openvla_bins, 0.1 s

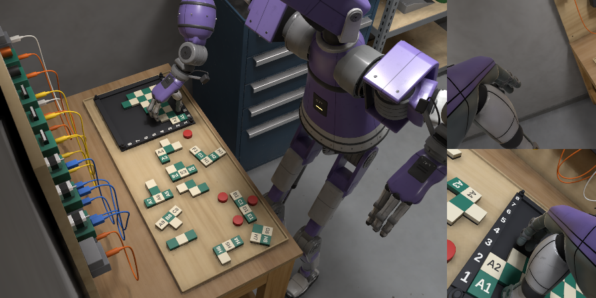R -185 -120 1663, -5 63 78, -86 37 -35, 63, tips 15 8 125, 24 85 126, 7 85 126, -10 40 66. L 328 110 986, -2 63 78, 76 -49 42, 96, tips 15 12 123, 21 -106 124, 4 -106 125, -13 -107 122. Base. Camera 1260, 2 -63 -77

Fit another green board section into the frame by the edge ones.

129 130 122 128 128 128 110 128 131 128 128 125 128 128 125 128 128 128 128 128 128 128 128 128 128 255 128 128 128 128 128 128 128 128 128 128 128 128 128 128 128
